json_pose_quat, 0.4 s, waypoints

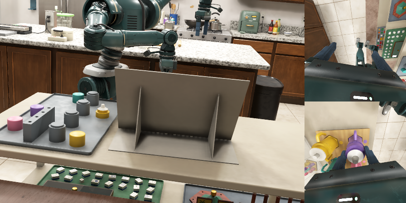R 429 -266 123, 0 -1 -100, -52 86 -1, 54. L 372 282 310, 0 0 -100, 0 -100 0, 110. Base. Camera 1040 -1583 494, -43 85 -29, 88 47 8
{"right": {"position": [0.429, -0.266, 0.123], "rotation": [0.002, 0.268, -0.963, 0.003], "gripper": 0.054}, "left": {"position": [0.372, 0.282, 0.310], "rotation": [0.000, 1.000, 0.000, 0.000], "gripper": 0.110}, "base": [0.000, 0.000, 0.000]}

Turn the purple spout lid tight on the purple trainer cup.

{"right": {"position": [0.429, -0.266, 0.120], "rotation": [0.002, 0.134, -0.991, 0.003], "gripper": 0.044}}
